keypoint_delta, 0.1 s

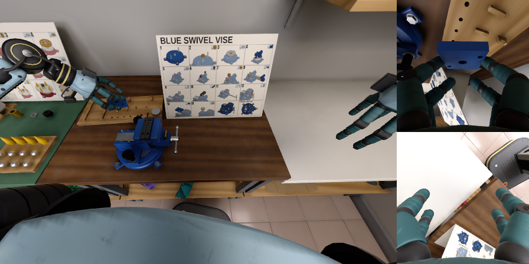R 407 273 201, 0 100 0, -72 0 -69, 96, tips 19 -56 131, 19 56 131, -19 56 131, -19 -57 131. L -305 345 388, 53 81 26, -45 0 90, 51, tips 19 33 131, 19 -34 131, -19 -19 129, -19 20 129. Base. Camera 453, 0 83 56, 100 0 0

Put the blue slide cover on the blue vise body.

R500500500504499503497500497t500500500i500501500m500500500r500500500 L519486455529498468499496487t500494499i500508499m500493501r500507501 B500500500
